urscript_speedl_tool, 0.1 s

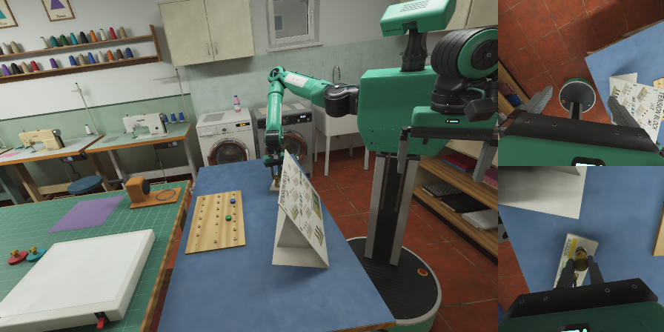R 67 608 1092, 0 100 -1, -98 0 -17, 26. L 341 258 417, 0 100 0, -86 0 50, 110. Base. Camera 1511, -5 44 90, 99 12 0

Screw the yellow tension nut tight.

speedl(in_tool([0.000, 0.000, 0.000, 0.01, 0.02, -0.03]), a=5) # right
rq_move(172) # right
speedl(in_tool([0.000, 0.000, 0.000, 0.00, 0.00, 0.00]), a=5) # left
rq_move(0) # left
set_base([0.000, 0.000, 0.00])
